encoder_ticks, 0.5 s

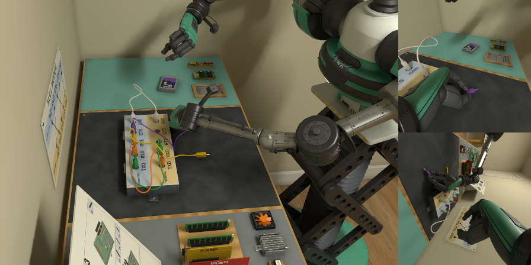R joints 128 105 -126 120 118 -36 -111, 476 -344 1021, 82 -3 -57, 3 100 -1, 14, tips 15 27 124, 15 68 126, 6 43 74, -10 40 66, -21 39 59. L joints 64 -2 -76 53 102 -55 -18, 428 -209 836, -54 -24 -81, -42 91 0, 0, tips 17 -36 124, 16 -57 125, 6 -44 72, -10 -41 63, -21 -40 58. Torso joints 274. Base. Camera 842 733 1629, -33 -71 -63, -93 37 7
3501,3248,615,3408,3396,1637,782,14,15,27,124,15,68,126,6,43,74,-10,40,66,-21,39,59,2774,2025,1179,2647,3210,1423,1846,0,17,-36,124,16,-57,125,6,-44,72,-10,-41,63,-21,-40,58,274,0,0,2048

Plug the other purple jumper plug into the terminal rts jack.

3501,3249,616,3409,3395,1636,783,14,14,26,124,15,68,126,6,43,73,-10,40,66,-21,39,59,2842,2082,1153,2798,3120,1446,1938,0,16,-50,119,18,-44,120,7,-44,67,-10,-41,59,-21,-41,54,274,0,0,2048
